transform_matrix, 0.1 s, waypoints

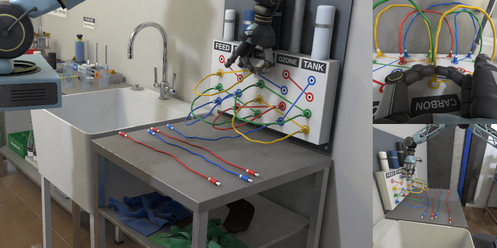R 891 123 1103, 0 15 -99, -29 95 14, 0, tips 0 -13 159, 30 105 172, 0 10 161, -30 95 177. Base. Camera -32 -1335 1436, 40 87 -30, 91 -40 5
matrix: -0.959 -0.285 0.001 0.891 -0.282 0.948 0.151 0.123 -0.044 0.144 -0.989 1.103; gripper: 0.000; thumb: 0.000 -0.013 0.159; index: 0.030 0.105 0.172; middle: 0.000 0.010 0.161; ring: -0.030 0.095 0.177
base: 0.000 0.000 0.000

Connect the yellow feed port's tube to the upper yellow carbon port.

matrix: -0.958 -0.286 0.004 0.893 -0.282 0.947 0.151 0.124 -0.047 0.144 -0.988 1.107; thumb: 0.000 0.009 0.143; index: 0.030 0.109 0.169; middle: 0.000 -0.023 0.134
